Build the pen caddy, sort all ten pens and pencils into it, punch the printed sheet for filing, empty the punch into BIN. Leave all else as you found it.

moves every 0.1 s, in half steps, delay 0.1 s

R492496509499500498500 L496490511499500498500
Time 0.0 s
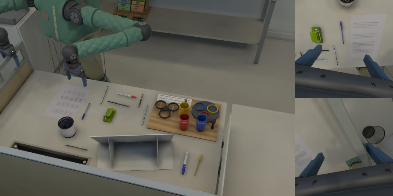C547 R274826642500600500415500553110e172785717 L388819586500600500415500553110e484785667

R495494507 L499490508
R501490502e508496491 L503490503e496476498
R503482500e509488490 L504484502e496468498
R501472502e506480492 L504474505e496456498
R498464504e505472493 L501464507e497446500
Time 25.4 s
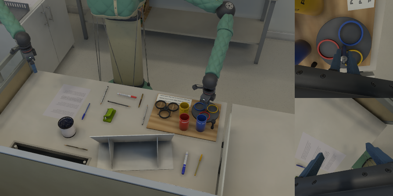C547 R307831637500600500452500588110e239737736 L580869577500600500565500576015e615769691

L501498502499608498500
L501498502499588498512
L501498502500544500500
hold
hold
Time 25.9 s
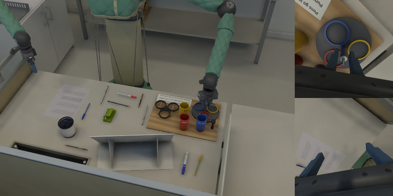C547 R308831636500600500452500588110e239737736 L580869578500600500599500515027e615767690

L498496501499500498500
hold
hold
hold
L500496503500454500500
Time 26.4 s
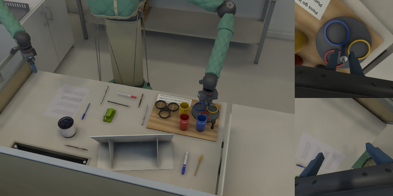C547 R308831636500600500452500588110e239737736 L580869577500600500599500515027e615767690

L500496503500408500500
L500496503500392500500
L498496501500392500500
L498496501500394500500
L500498503500394500500
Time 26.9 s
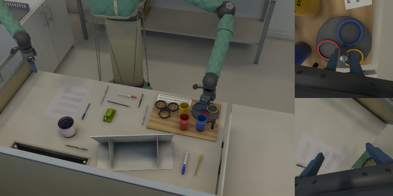C547 R308831637500600500452500588110e239737736 L580869577500600500554500584027e615769691

L500496503499392498500
L500496503499392498500
L498496501500392500500
L498496501500390500500
L500498503500392500500
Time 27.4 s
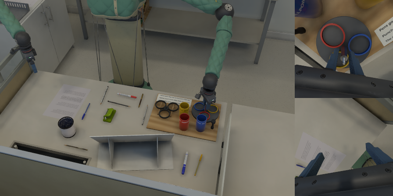C547 R308831637500600500452500588110e239737736 L580869577500600500465500594027e614773693

L500496503500392500500
L500496503500392500500
L500496503500388500500
L498496501500386500500
L498498501499388498500
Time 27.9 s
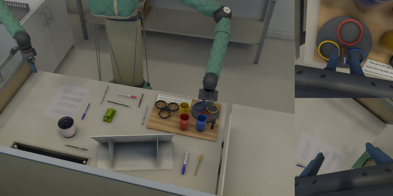C547 R308831637500600500452500588110e239737736 L580869577500600500400500507027e612779695

L500498503499386498500
L500496503500388500500
L498498504500386500500
L498496501500386500500
L498496501500386500500
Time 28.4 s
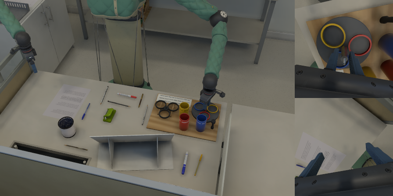C547 R308831637500600500452500588110e239737736 L580869577500600500438500422027e608789699

L500498503499386498500
L500498503499386498500
L498496501500386500500
L498496501500386500500
L498498501499390498500
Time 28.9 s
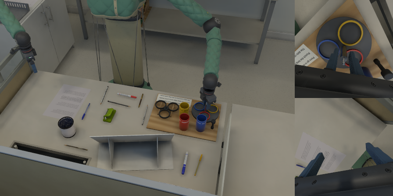C547 R307831637500600500452500588110e239737736 L580869577500600500550500413027e599804702

L500498503499410498473
L500498503500452500500
hold
L501496502
hold
